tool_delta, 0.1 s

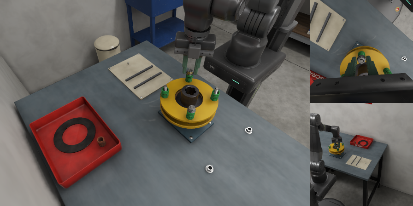R 113 414 489, 0 100 0, 99 0 -16, 25. Base. Camera 581, -1 77 64, 100 1 0

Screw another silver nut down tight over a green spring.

R500501500500500486506 B500500500
